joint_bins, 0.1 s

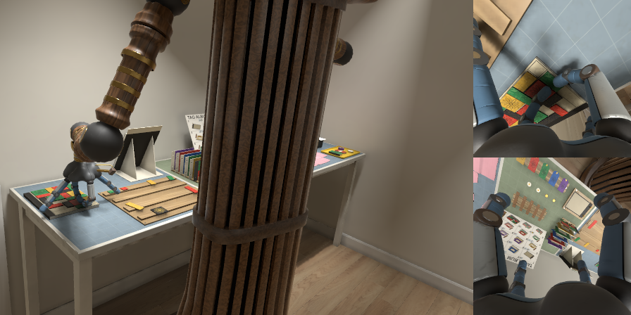R joints 78 77 -90 123 79 -97 -46, 534 -401 1246, 0 0 -100, 0 100 0, 195, tips 0 -110 179, 109 0 179, 0 109 179, -109 0 179. L joints -61 -30 55 102 24 -84 21, 419 398 823, 0 0 -100, -97 -24 0, 14, tips 0 16 163, 146 0 158, 0 -17 163, -146 0 157. Torso joints 610. Base. Camera -936 681 1470, 77 -56 -29, -56 -82 11

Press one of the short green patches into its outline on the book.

128 128 128 128 128 128 128 255 128 128 128 128 128 128 128 128 128 128 128 128 128 128 128 127 128 129 128 12 128 130 127 128 128 128 128 126 127 128 128 128 128 128 128 128
